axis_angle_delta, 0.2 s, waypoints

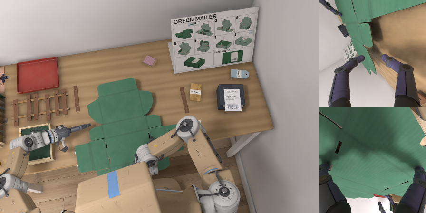R 314 -25 -1, 46 19 -87, -60 79 -15, 126, tips 0 -102 127, 0 103 128. L 480 190 52, 28 -84 -46, 27 53 -81, 40, tips 0 29 146, 0 -28 146. Base. Camera 9 -77 1438, 34 -7 -94, -18 -98 0

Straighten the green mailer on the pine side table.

right position: 0.1 0.0 -0.1; rotation: -0.23 -0.97 0.10 2.2; index: 0.0 0.0 0.0
left position: 0.2 -4.0 0.0; rotation: -0.36 -0.93 -0.05 0.1; gripper: 4.1; thumb: 0.0 -0.1 0.0; index: 0.0 -0.1 0.1
base: 0.1 0.1 0.0
